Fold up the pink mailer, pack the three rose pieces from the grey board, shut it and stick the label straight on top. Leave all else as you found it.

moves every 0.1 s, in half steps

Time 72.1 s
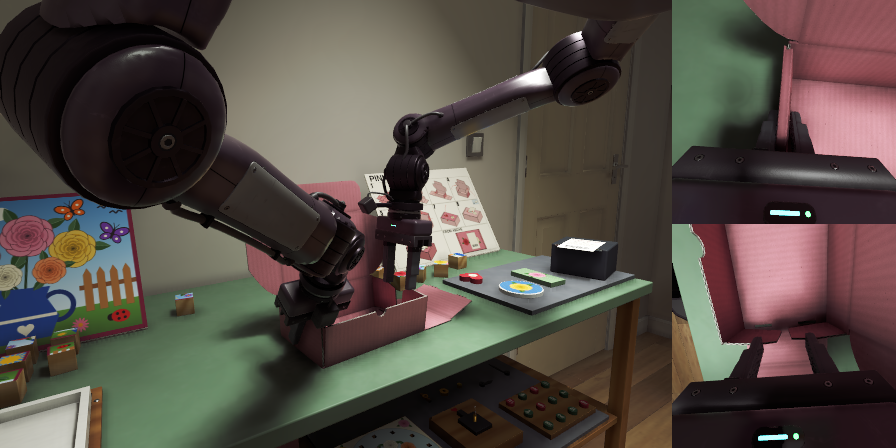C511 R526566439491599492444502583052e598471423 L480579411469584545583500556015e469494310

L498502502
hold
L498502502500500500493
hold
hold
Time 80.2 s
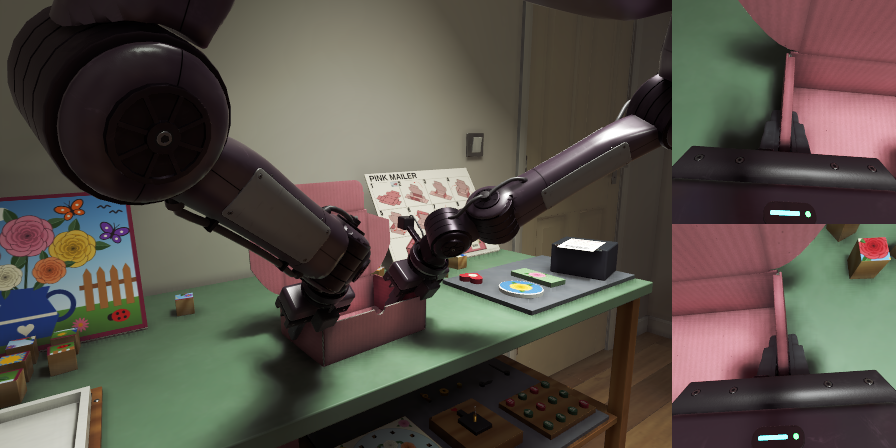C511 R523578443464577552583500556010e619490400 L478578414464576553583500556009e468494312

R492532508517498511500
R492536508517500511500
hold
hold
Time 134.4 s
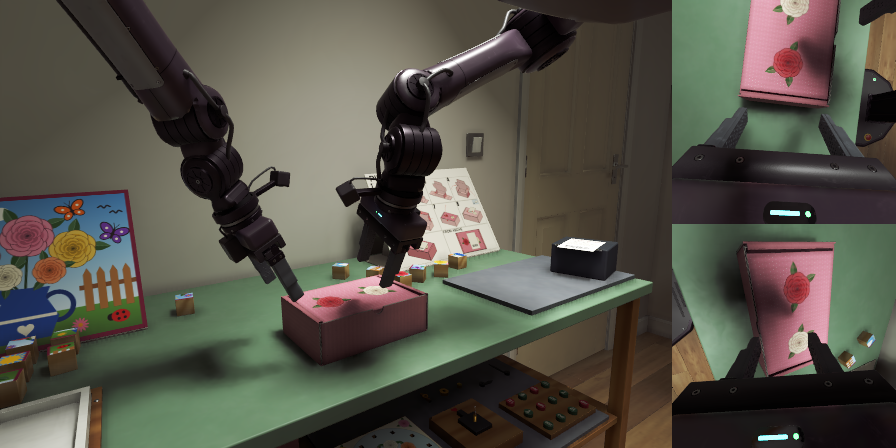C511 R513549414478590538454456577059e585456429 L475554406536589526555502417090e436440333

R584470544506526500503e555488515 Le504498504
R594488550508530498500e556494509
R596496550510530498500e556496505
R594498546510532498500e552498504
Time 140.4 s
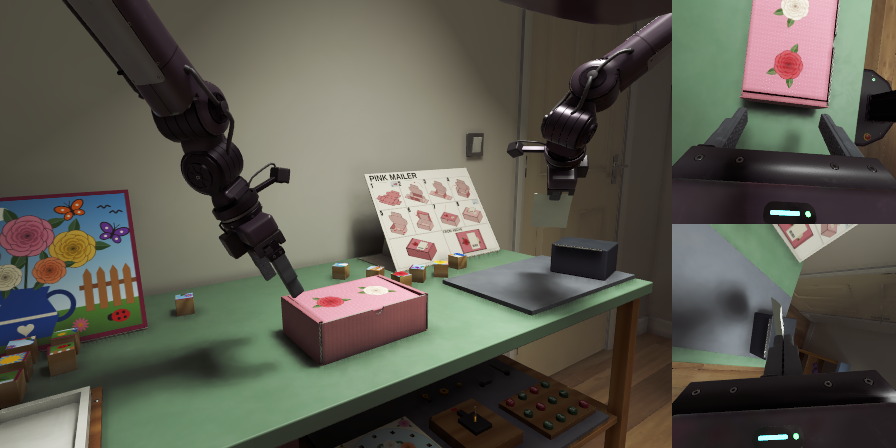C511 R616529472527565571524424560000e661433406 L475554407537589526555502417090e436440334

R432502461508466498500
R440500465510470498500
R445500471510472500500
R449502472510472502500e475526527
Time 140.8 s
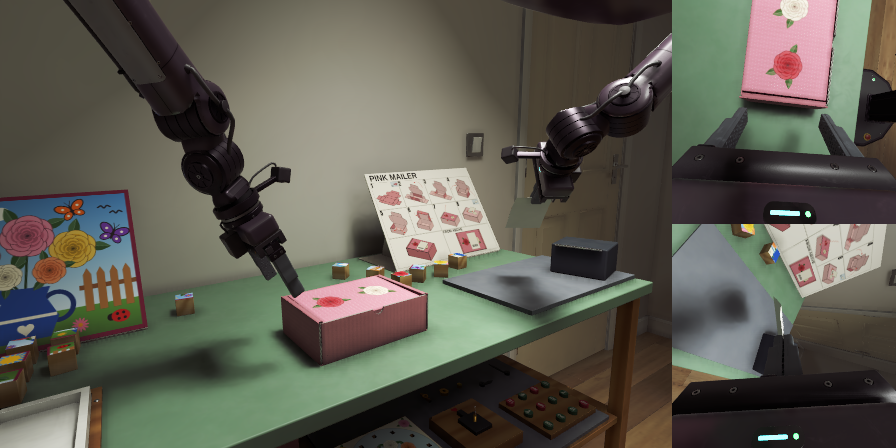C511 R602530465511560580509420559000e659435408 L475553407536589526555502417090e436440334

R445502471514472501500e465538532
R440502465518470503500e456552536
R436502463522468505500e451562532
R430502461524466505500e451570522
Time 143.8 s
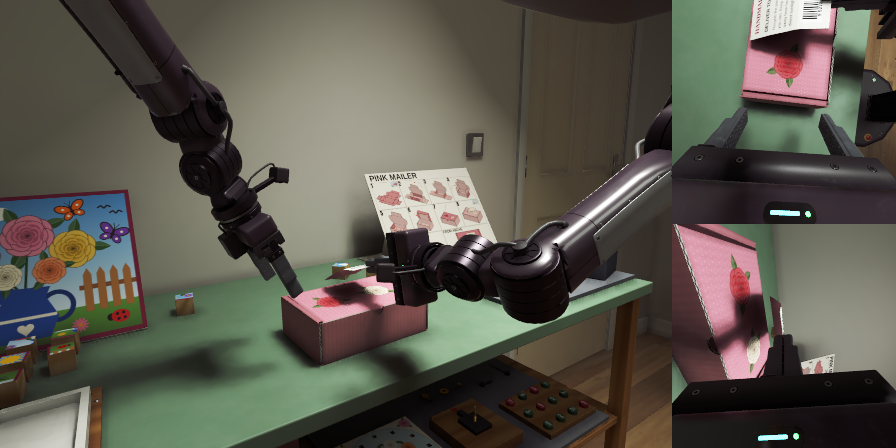C511 R511551420448521583489402518000e610502376 L475554406537589526555502417090e436440333

R510520500 L510498506
R510524500 L519498517498500502460
R510526496500500502500 L536500532496500504467
R510526492502500502500 L552500550496502506464
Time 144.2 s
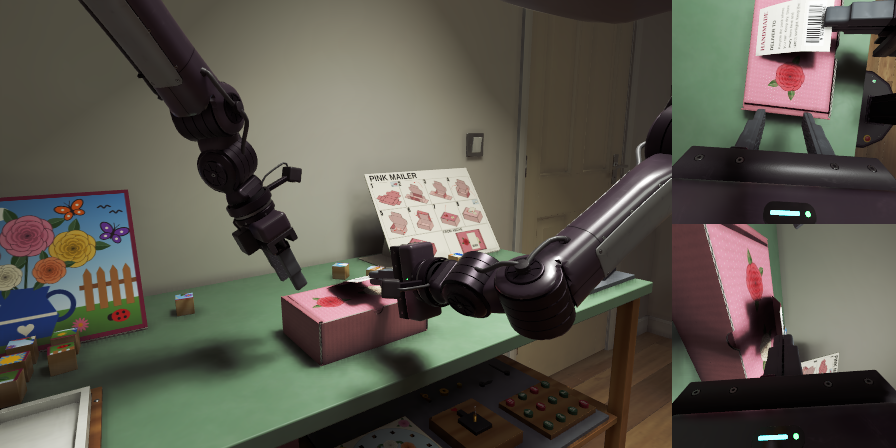C511 R513556420448520583489402517000e609502375 L480554412535590524555501416038e438441338

R508524492504500502500 L565500561494502506500
R506520494 L569500567494502506479e558510577
R504512496502500502500 L571500569496502506500e566510577
R502506498 L571500569496500506500e574514575
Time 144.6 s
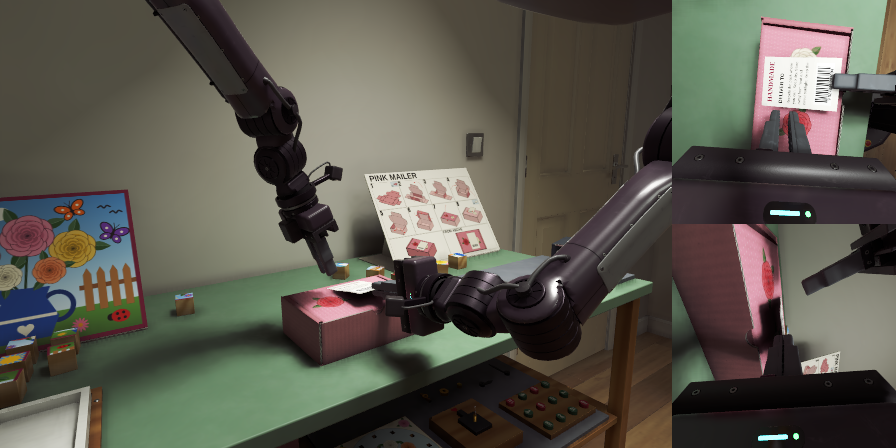C511 R513560419448518584491402515000e607503372 L495554427532593520553500415010e450443354

L565516559496500506500
L552532548
R502498498 L531538527498500502500
L510536510
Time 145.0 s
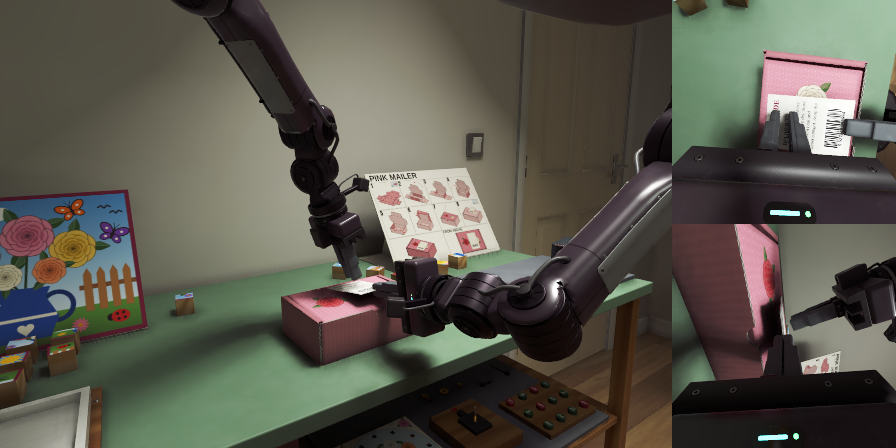C511 R514560419448518584491402515000e606503372 L505561436529594518553499415010e465450365

L500530500
L498522496
L500510496502500500500
hold
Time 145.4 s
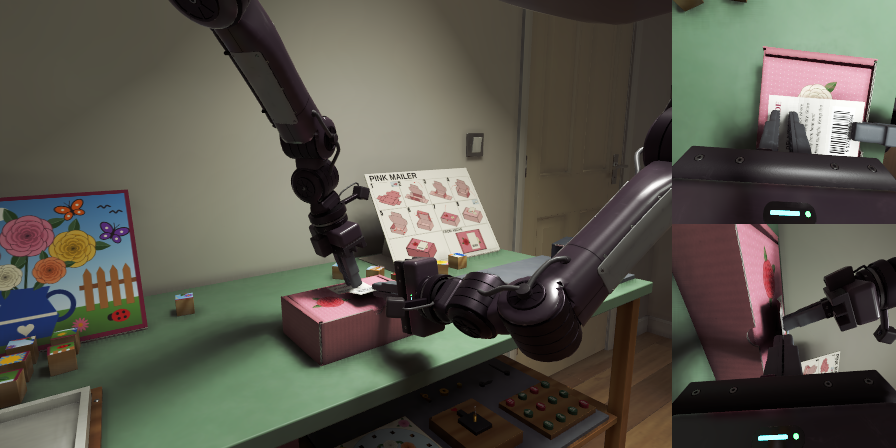C511 R514560419448518584491402515000e606503372 L504564436529594519553500415010e468453365

hold
R500496498500500500516
R500492498
R502492496
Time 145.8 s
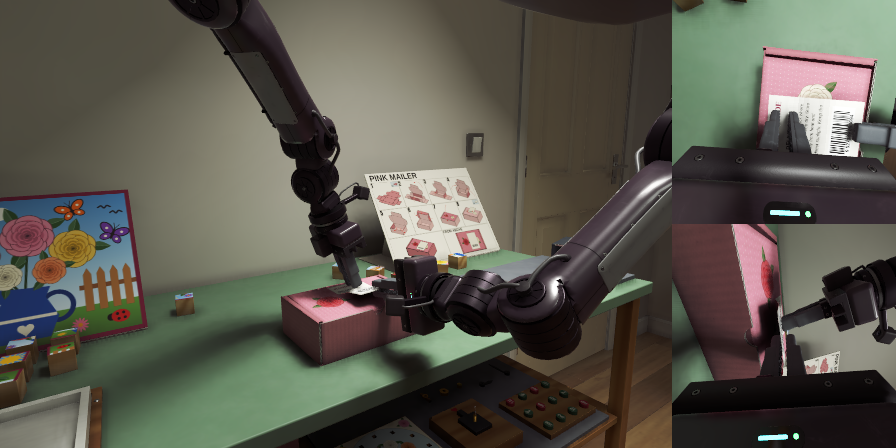C511 R513559419448518584491402515013e607503372 L504564436529594519553500415010e468453365

R502492496 L500508496
hold
hold
R504498494
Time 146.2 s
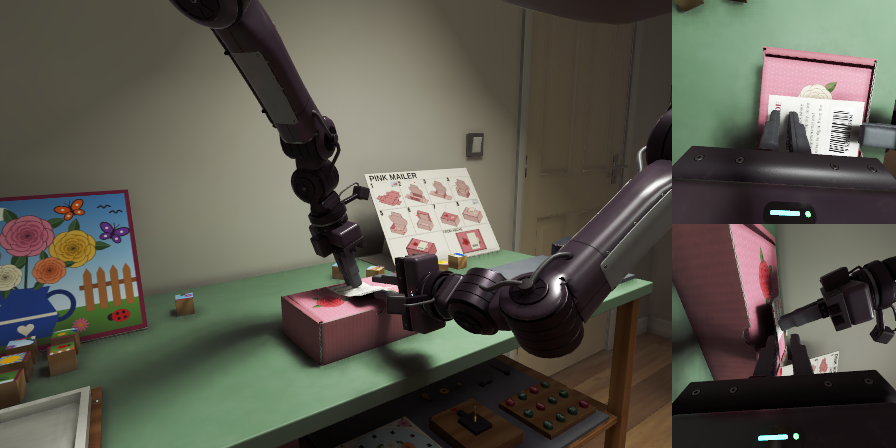C511 R514559418448518584491402515016e607503372 L504564436529594519553500415010e468453365

R511496485500500500505
R529490473
R546482466496500498526e554492490
R567470471490500494500e588482490
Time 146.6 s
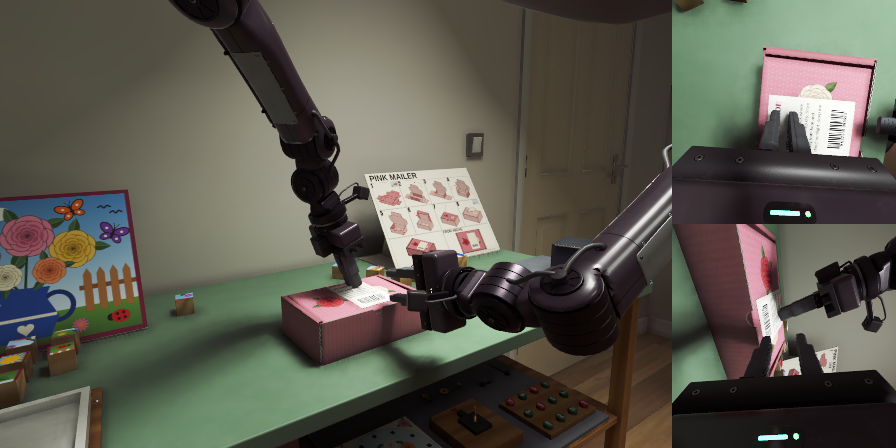C511 R521556412448521583489402518037e614502371 L504564436530594519553500415010e468453365

R579460482484500491530e604470499 L500506496
R578458490481500487500 L500496496
R568462493481500487500 L502486492
R546474494483500489500 L511480477
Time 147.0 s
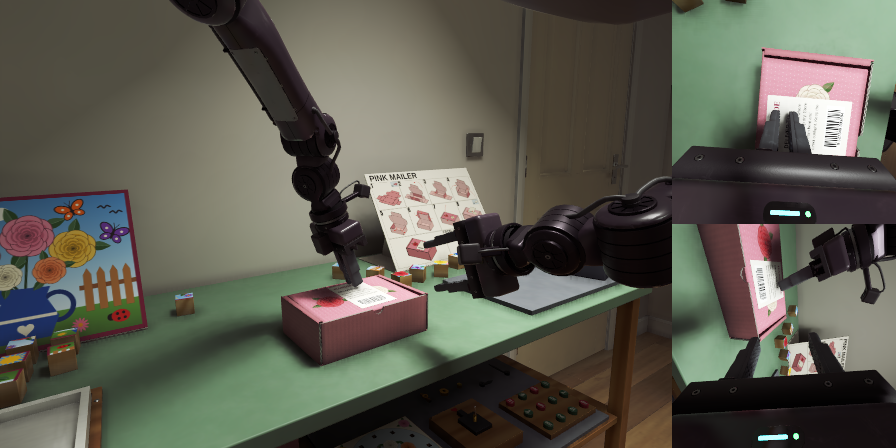C511 R537548410451538579480407532060e635495373 L505563436529594519553500415010e467452365

R528484495488500493500 L520484461
R512490495494500496500 L522494459
L517506469
L509518484
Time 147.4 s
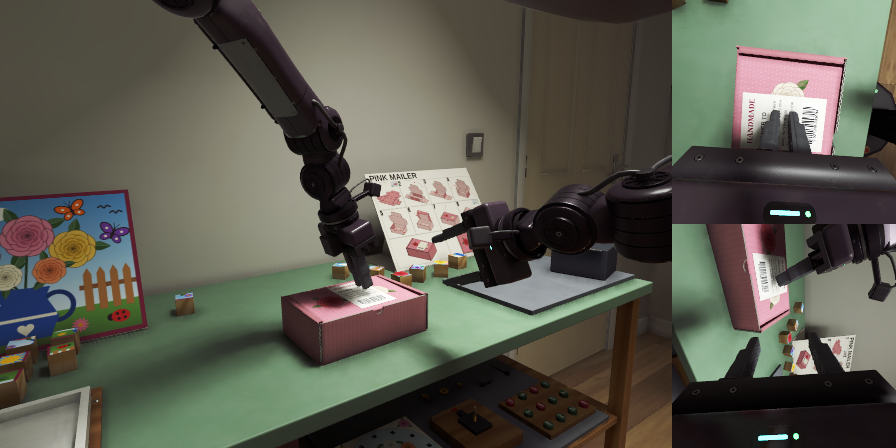C511 R540546410452542577477409536060e640492374 L509563428529594519553500415010e462451362

L502524494
L500504498e506498506
L502482494
L515478477
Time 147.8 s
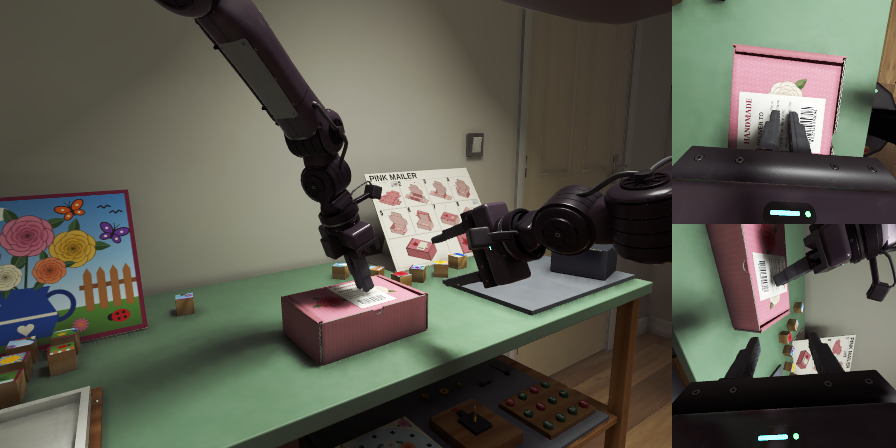C511 R540546410452542577478409536060e640492374 L510562428529594519553500415010e462450362

L526484457
L524498459
L515510473
L507522488
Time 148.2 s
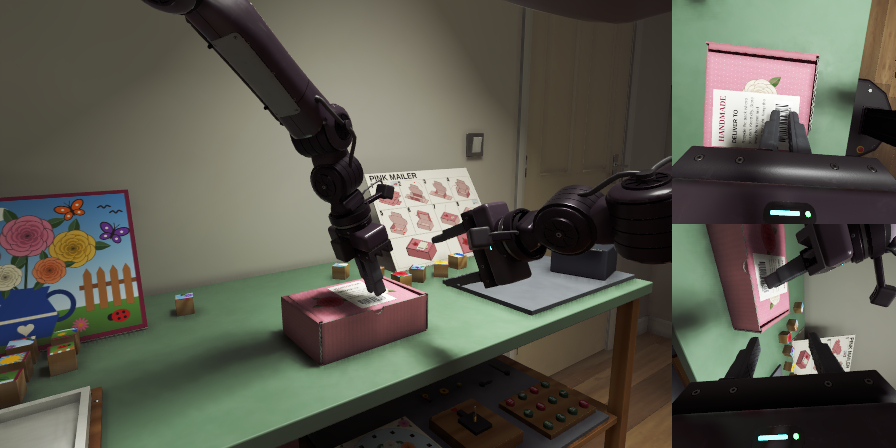C511 R540546410452542577478409536060e640492374 L514563421529594519553500415010e459450360

L502526496
L500518498
hold
hold
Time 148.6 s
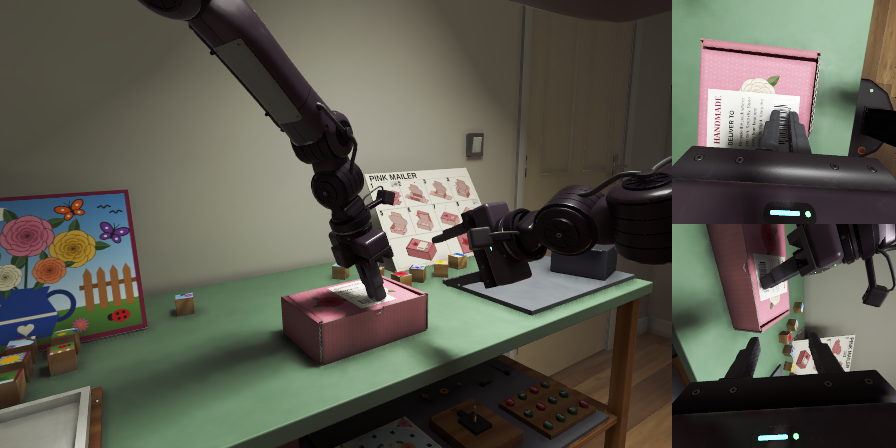C511 R540546410452542577478409536060e640492374 L514565421529594519553501415010e460452360

hold
R500500500
hold
R500500498
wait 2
L500498498500500502515
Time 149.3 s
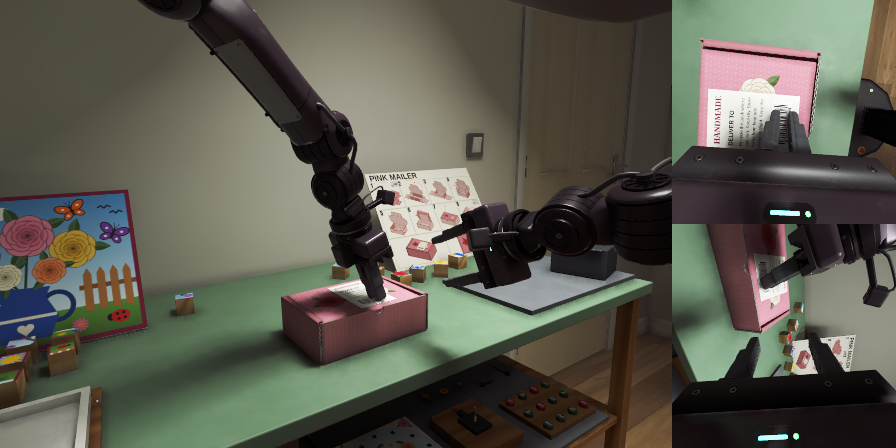C511 R540546410452542577478409536060e639492374 L514565421529594519553500415010e460452360

L498482494502500504522
L491458488502500504500e478466495
L479442475504500506529e465452488
L458446458504500508500
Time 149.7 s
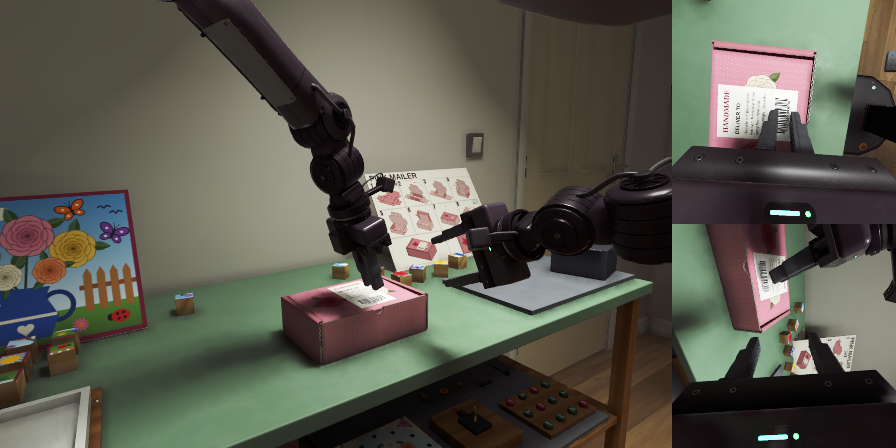C511 R540547410452542577478409536060e640492374 L512557418526594521553504415021e455446358

L443458445504500508525
L435470437504500506500
L433478435504500506507
L433482435504500508500e448486424
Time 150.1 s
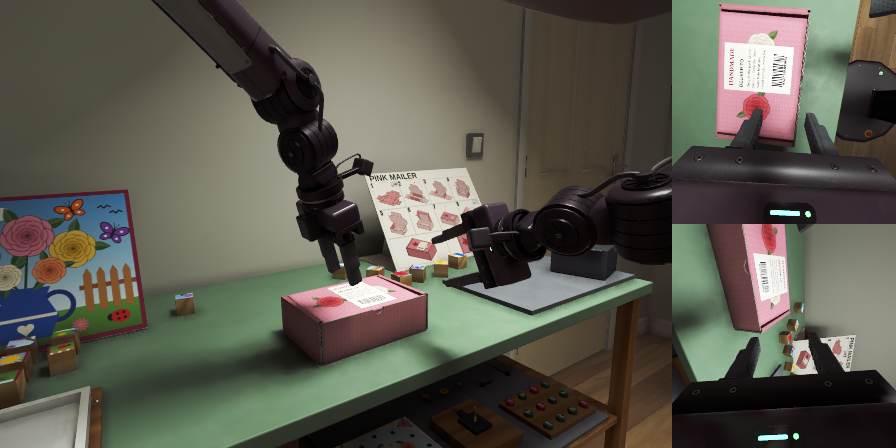C511 R540546410452542577478409536060e640492374 L498550405520595524553510416053e442438345

L435482437504500508506e454488422
L441482441504500508500
L450484450504500506500e473494431
L464488464502498504500e481504443
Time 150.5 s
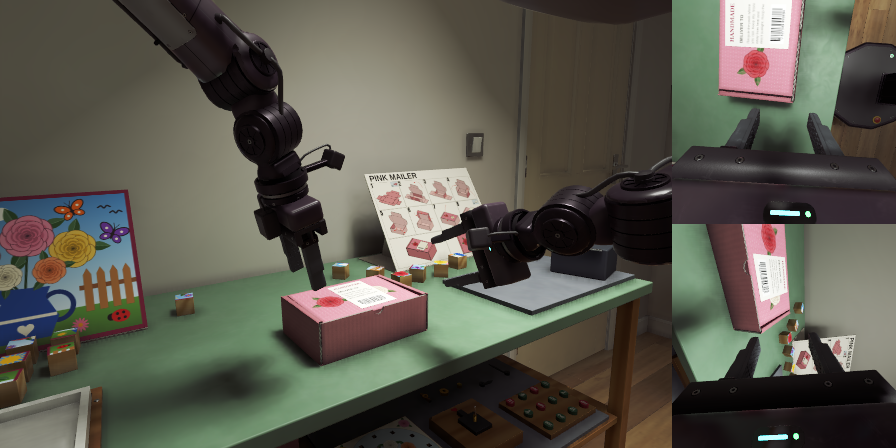C511 R539546410452542577478409536060e640492374 L485546393515595528552516416059e433436328

L477492475500498504500e488506461
L489498488500500504500e493502482
hold
L502498500
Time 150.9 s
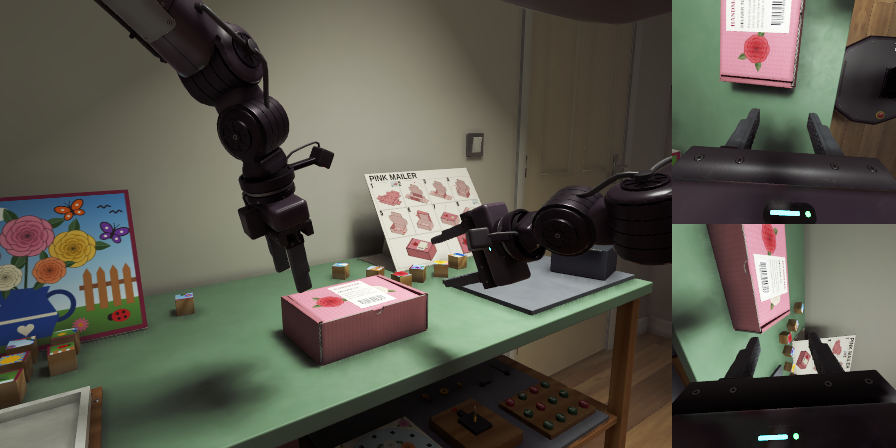C511 R539546410452542577477409536060e640492374 L481546390513595528552518417059e432437323

hold
hold
L502500498
hold
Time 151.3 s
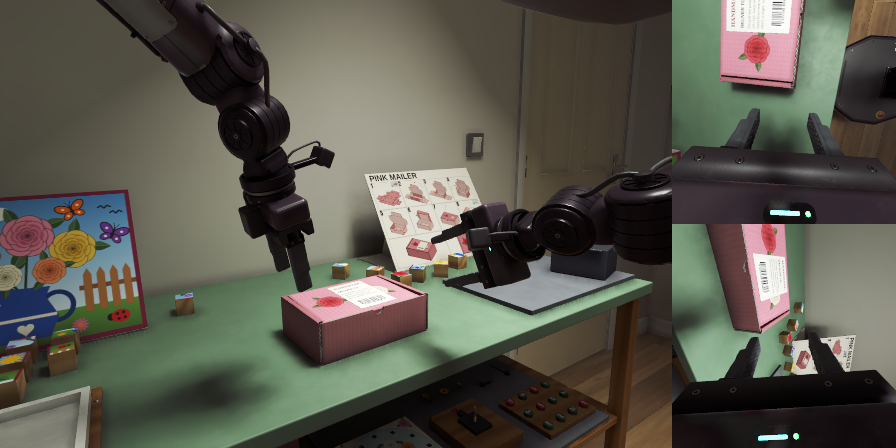C511 R539546410452542577478409536060e640492374 L481545390513595528553518417059e432437323

hold
hold
hold
hold
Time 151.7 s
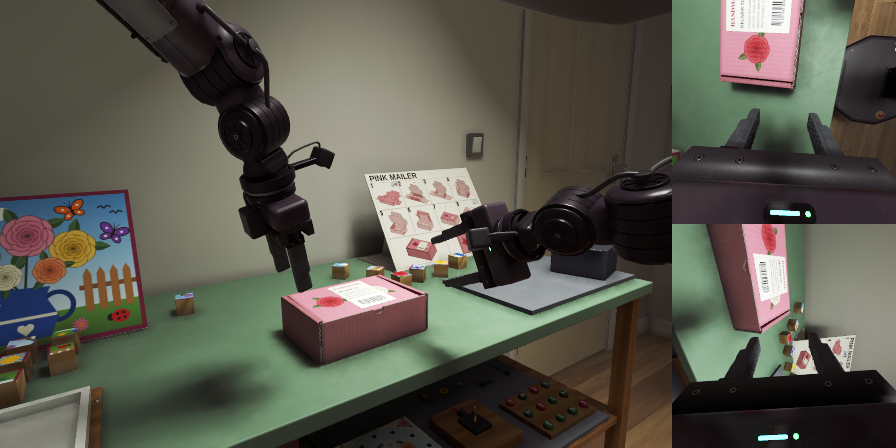C511 R539546410452542577477409536060e640492374 L481546390513595528553517417059e432437323

done
